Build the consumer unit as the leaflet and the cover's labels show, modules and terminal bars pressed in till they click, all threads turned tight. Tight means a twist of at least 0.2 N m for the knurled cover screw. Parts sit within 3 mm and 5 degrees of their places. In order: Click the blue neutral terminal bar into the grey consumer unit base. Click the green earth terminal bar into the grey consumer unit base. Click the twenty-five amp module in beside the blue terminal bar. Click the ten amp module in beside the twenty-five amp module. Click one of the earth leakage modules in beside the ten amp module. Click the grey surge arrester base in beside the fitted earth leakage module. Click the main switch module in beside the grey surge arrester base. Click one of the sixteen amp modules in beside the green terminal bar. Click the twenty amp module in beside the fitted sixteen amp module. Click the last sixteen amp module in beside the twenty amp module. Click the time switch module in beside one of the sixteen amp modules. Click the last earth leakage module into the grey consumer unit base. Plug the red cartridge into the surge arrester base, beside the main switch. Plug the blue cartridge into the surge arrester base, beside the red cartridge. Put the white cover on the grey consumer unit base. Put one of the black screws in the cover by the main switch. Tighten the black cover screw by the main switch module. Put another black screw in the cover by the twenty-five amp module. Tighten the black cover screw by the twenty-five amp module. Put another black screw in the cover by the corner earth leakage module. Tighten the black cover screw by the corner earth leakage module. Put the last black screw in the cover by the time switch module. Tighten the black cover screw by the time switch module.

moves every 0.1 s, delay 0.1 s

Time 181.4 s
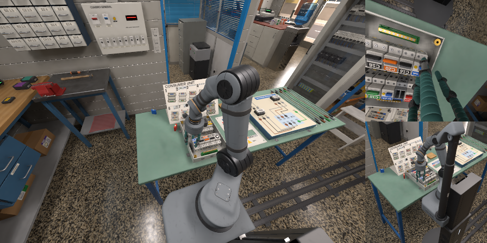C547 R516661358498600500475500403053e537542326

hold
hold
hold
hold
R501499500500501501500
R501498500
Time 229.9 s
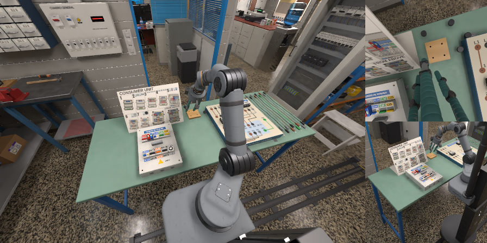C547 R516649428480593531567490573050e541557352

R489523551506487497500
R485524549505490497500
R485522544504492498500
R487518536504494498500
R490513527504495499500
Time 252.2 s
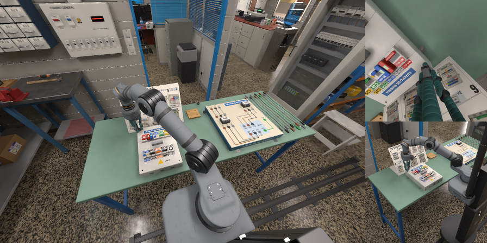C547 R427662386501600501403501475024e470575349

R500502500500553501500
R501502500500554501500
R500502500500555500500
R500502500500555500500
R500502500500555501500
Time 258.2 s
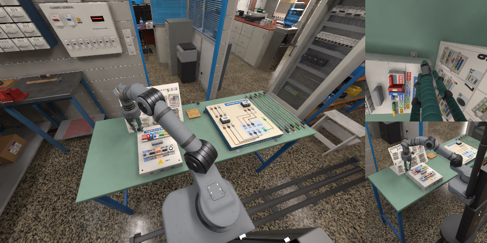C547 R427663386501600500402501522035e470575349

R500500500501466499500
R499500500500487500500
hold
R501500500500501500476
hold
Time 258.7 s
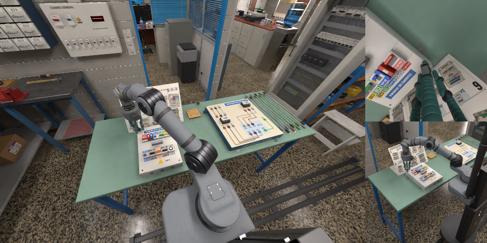C547 R427663386501600500402501482035e470575349

hold
hold
R500500500
hold
hold
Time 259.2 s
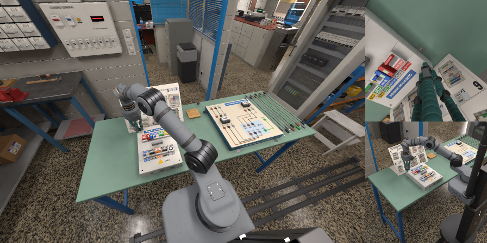C547 R427663386501600501402501482025e470575349

hold
hold
hold
R500500500500523500500
R500500500500546501500
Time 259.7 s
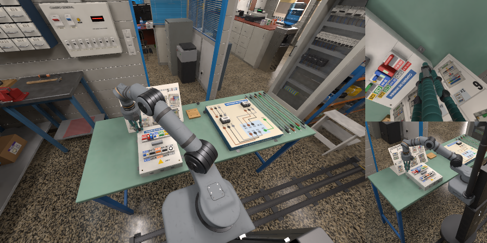C547 R427663386501600501400501495024e469575349

R500500500500555501500e502502502
R500500500500556501500
R500500500500557501500
R500500500500557501500
R500500500500556501500
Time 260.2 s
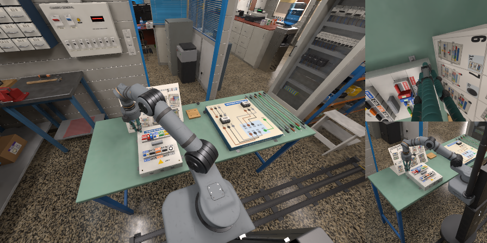C547 R427663386501600500437500577024e470575349

R500500501500556501500
R500500501500557501500
R500500501500557501500
R500500501501557501500
R500500501501556501500
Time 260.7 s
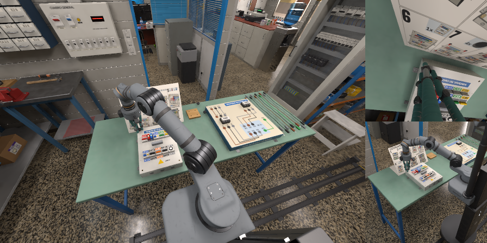C547 R427663386501600500535500594024e469575349

R500500501501557501500e502499500
R500500501501557501500
R500500501501556501500
R500500501501556501500
R500500500501556501500
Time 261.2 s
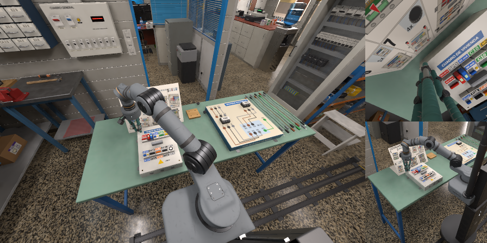C547 R427663386500600500600500506024e469574349

R500500500501556501500
R500500500501557500500
R500499500501557500500
R500499500501557500500e501500499
R501499500501556500500
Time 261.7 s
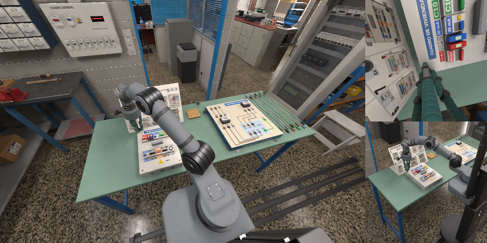C547 R427663386500600500555500416024e469573348

R501499500501556500500
R500499500501557500500
R500499500501557500500
R500499500501556500500
R500499500501556500500
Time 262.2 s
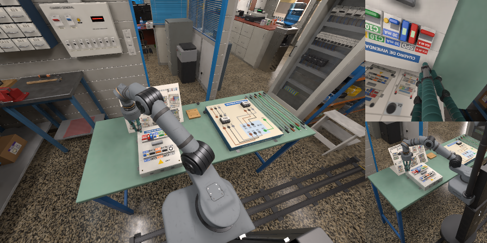C547 R427663386501600500465501406024e468573348

R500499500501553500511
R500499500501533500500
R500499500501512500500
hold
R500501500500497500500
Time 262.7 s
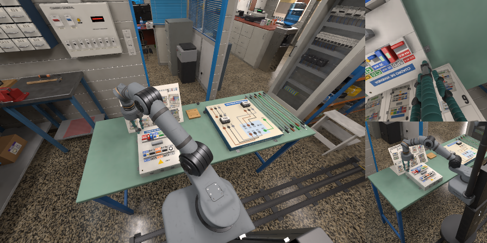C547 R427663386501600501418501443035e467572347

R500501500500479500500
R501500500500458500500
R501500500500449500500
R500500500500448499500
R499500500500447499500
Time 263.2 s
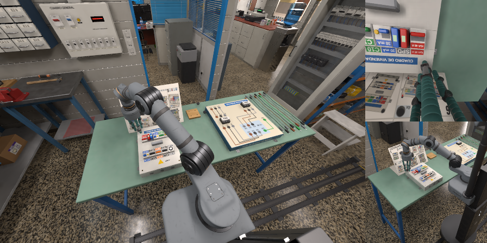C547 R427663386501600501464501407035e468572347

R499500500500447500500
R500500500500447500500
R501500500500447499500
R500500500500447499500
R500500500499448500500
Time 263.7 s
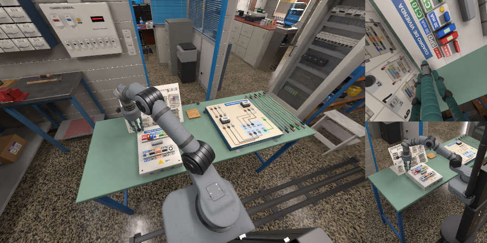C547 R427663386501600501565501424035e469573348

R500500500499448500500
R500500501500447500500
R499500500500447500500
R500500500500448499500
R500500500500448499500
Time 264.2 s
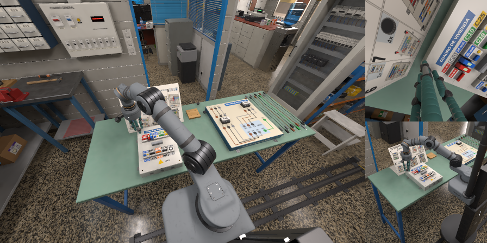C547 R427663386500600501600500502035e469573348

R500500500500447500500e502504502
R500500500500448500500
R501500500500451499500
R500500500500469499500
R499500499499488500500
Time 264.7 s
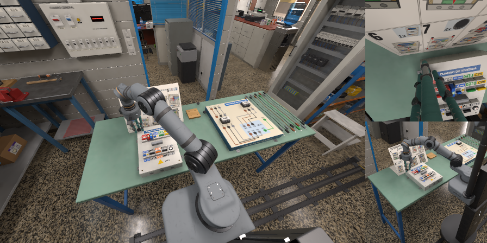C547 R427663386500600501557499582035e470574349

R500500500
R501500500500501500476
hold
hold
hold
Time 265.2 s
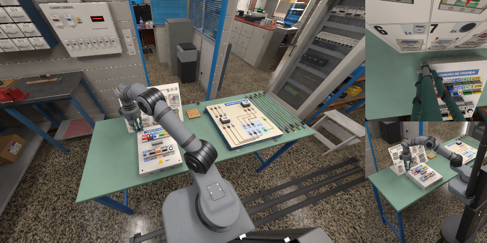C547 R427663386500600500556500583025e470574349

hold
hold
hold
hold
hold
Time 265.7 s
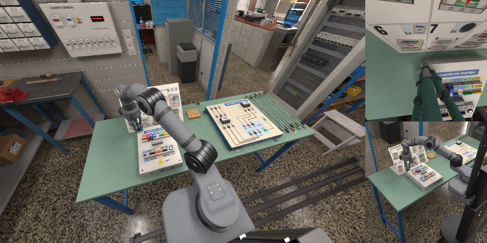C547 R427663386500600500556500583024e470574349

hold
R500500500500523500500
R500500500500546500500
R500500500500555501500
R500500501500556501500
R500500501500556501500
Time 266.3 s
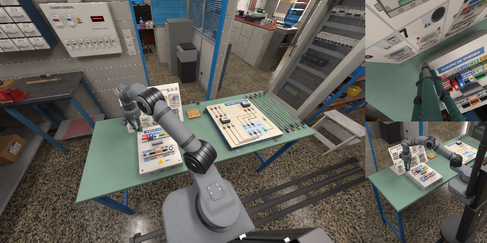C547 R427663386500600500594500533024e469573348

R500500501500555501500
R500500501500547501500
R500500501501539501500e502500500
R500500501501534501500
R500500501501534501500
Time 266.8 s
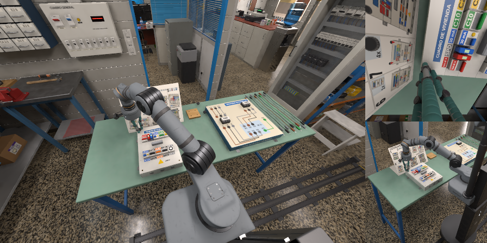C547 R427663386501600501586500449024e469573348

R500500501501534501500
R500500501501534501500
R500500501501534501500
R500500501500533500500
R500500500500499500500
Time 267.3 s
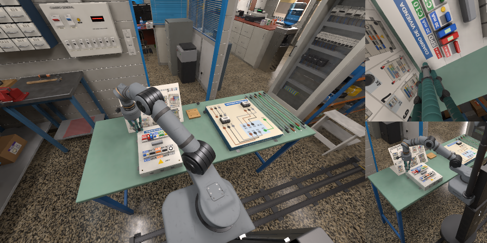C547 R427663386501600501541501409024e469573348

hold
hold
hold
hold
R500500500500506500500
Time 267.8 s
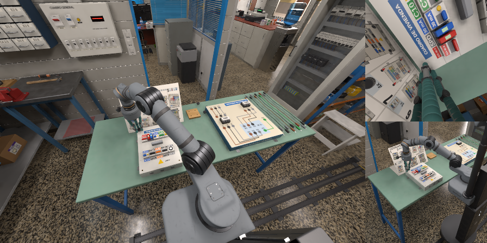C547 R427663386501600501546500411024e469573348

R500500500500513500500
R500500500500512500500
hold
hold
R500500500500501500518
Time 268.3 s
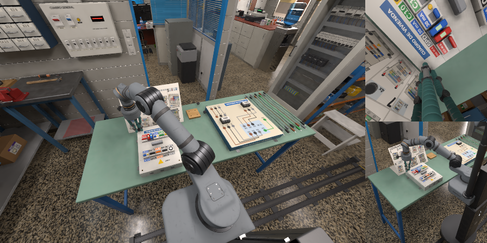C547 R427663386501600501535500406024e469573348

hold
hold
hold
hold
hold
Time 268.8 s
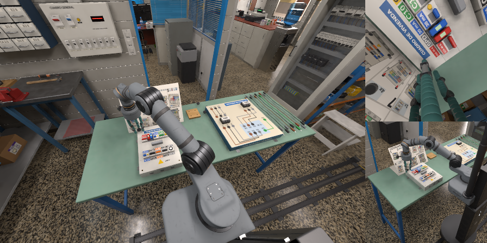C547 R427663386501600501535500406042e469573348

hold
R500496500
R500492500
R502487500
R505484501501499500500
R513482505502496499500
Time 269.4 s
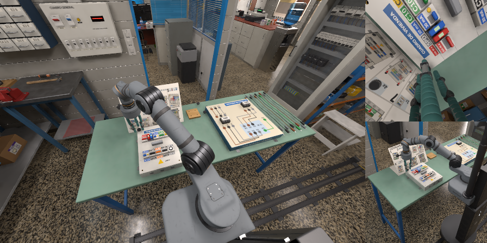C547 R427659386501600501535501406042e469571347

R523483508502494497508
R534487513503491496500
R544491516504488496500
R553495519505485495500
R560498521505484494500
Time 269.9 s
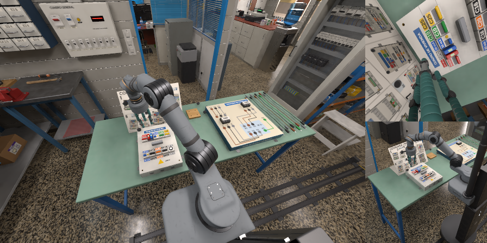C547 R447651393506599509552504415050e482561346

R562500523505483494500
R561500523505483494500
R562500523506484493500
R562500522506484493500
R562499522505484492500
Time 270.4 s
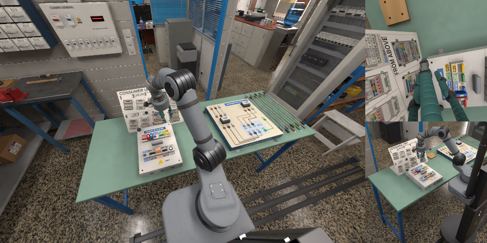C547 R477652404512597521575505434050e498554346

R563499523504484491500
R562500523504484491500
R561500523504484491500e534497502
R562499523504485490500e534499503
R562499522504485490500
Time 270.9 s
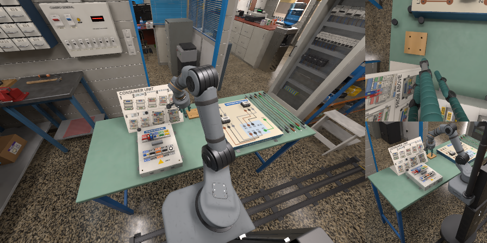C547 R514651417519592534592495462050e520551347

R559500523504485490500
R554501526504486490500
R544503531504487491500
R532507536503489493500
R517510544502492494500
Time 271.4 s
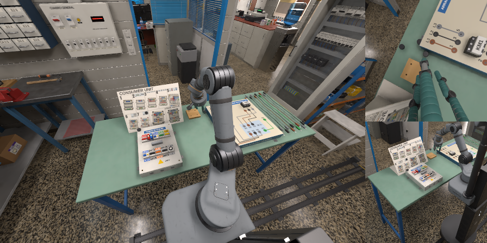C547 R539652430523587544597482484050e531552350

R504513550502494495500
R491516553502495496500
R485517554502496497500
R484515548502497498500
R487512539502498498500
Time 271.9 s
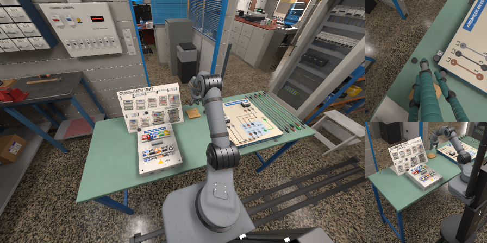C547 R539661456525584547597475494050e529568368

R490508527
R492505518502499499500
R494502509
hold
hold
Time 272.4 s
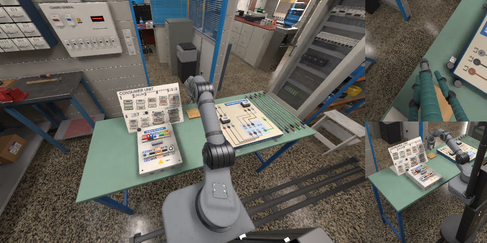C547 R536664466526583549596472496050e525581376

hold
R499500501
hold
R500502501
R501505502
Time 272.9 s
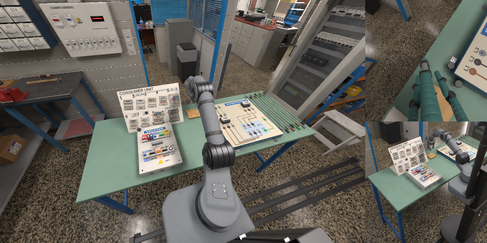C547 R535664467526583550596473496050e524581376

R502509505
R503513508
R504515509
R504515509500499500500
R503512508
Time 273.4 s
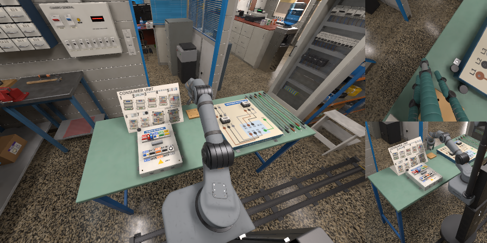C547 R537671471526583549596473496050e525589379

R503508505
R501504503
hold
hold
R500500500500500499467
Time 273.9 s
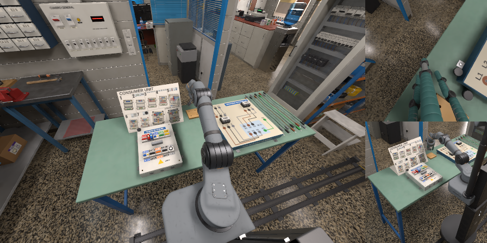C547 R538673472525583550596473496050e525592380

hold
R500500500500500500500
hold
hold
hold
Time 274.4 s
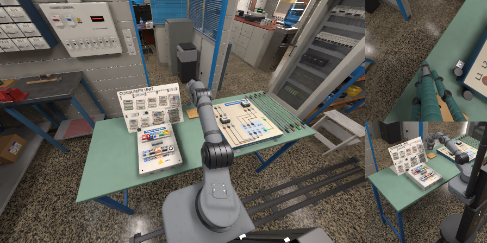C547 R538673472526583550596472496031e525592380

hold
hold
hold
R500496500
R500491500
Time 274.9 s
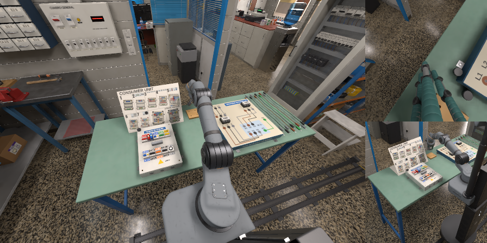C547 R538672472526583550596472497030e525592380

R500485500
R500482499
R500484500
R500489500
R500495500
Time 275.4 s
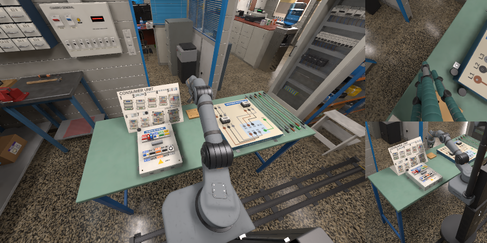C547 R538665472526583550596472497030e525588379

R500498500
hold
hold
R500494500
R499489499499499500500
R497484493497495500500
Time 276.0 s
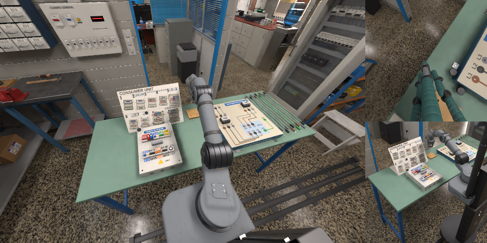C547 R537662472526583549596472497030e525587378

R493483487495490499500
R489482478492484499500
R484483469490478499500
R479488460488471500500
R475493452486466500500
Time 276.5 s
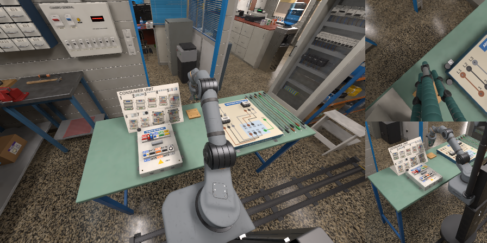C547 R530653459511589544590472533030e529571370

R473498447485462500500
R471501445486460501500
R469502445489459503500
R468501446491459506500
R465500449493458507500
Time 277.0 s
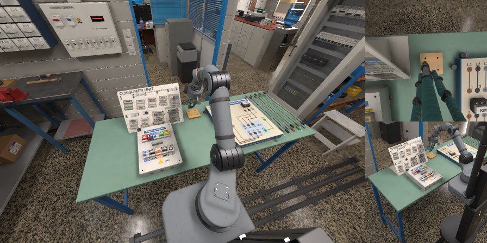C547 R515653431484596523545486588030e535560360

R460500452495458509500
R455501457497459511500
R452501461500460513500
R452500467502462514500
R454499472503465514500
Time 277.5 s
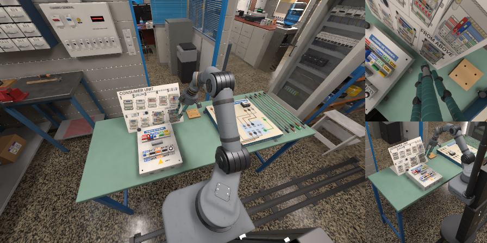C547 R491653409458591499475489596030e535561358

R460499477503471513500e493515508
R467500482503478511500e494513505
R479500488503486508500
R487500492502491505500
hold
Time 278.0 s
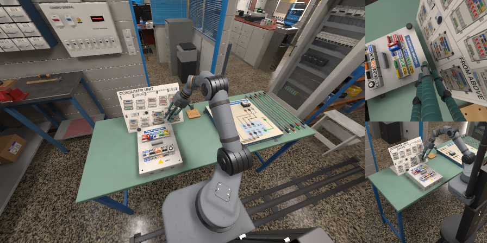C547 R476652401446583486445477580030e532566360

R498500499
hold
R500500500500500500500
hold
R500503500
R501507500
R502510499
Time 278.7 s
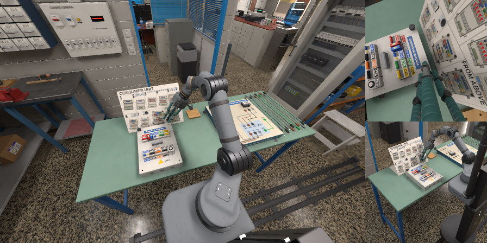C547 R476653401445583486444477580030e532567361

R502511499
R501509499
R500505500
R500502500500500499500
R500501500
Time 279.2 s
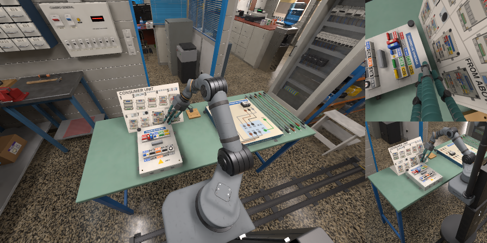C547 R476657400446583485444477580030e532568361

hold
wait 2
R500501499
R500502499
R500504499501500500500
R500505500
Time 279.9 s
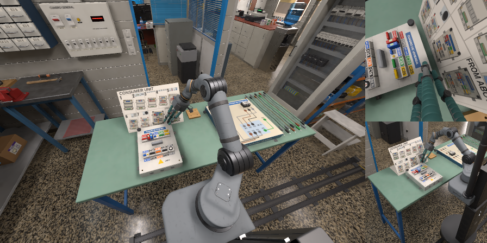C547 R476658400446583486444477580030e532568361

R500505500
R500505500
R500505500
R501504500
R500500500
